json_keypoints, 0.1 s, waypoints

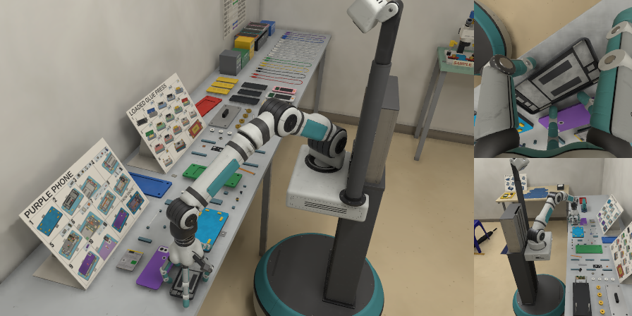R 396 579 18, 1 0 -100, 100 4 1, 96, tips 0 -56 147, 112 -36 130, 33 46 146, -33 46 146, -113 -36 129. Base. Camera 19 1341 1033, 23 -79 -57, -96 -29 1
{"arm": {"points": [395.2, 579.3, 137.6, 337.9, 576.5, 17.3, 453.8, 581.6, 17.9], "thumb": [0.0, -55.8, 146.6], "index": [111.7, -36.0, 130.4], "middle": [32.6, 45.6, 146.4], "ring": [-32.6, 45.6, 146.4], "little": [-113.2, -36.4, 128.9]}, "base": [0.0, 0.0, 0.000]}

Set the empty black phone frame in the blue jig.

{"arm": {"points": [395.9, 579.3, 137.0, 342.3, 576.8, 16.6, 450.9, 581.6, 17.3], "thumb": [0.0, -50.8, 146.6], "index": [113.2, -36.4, 128.9], "middle": [29.6, 41.6, 146.4], "ring": [-29.6, 41.6, 146.4], "little": [-113.1, -36.4, 128.9]}, "base": [0.1, -0.1, 0.000]}
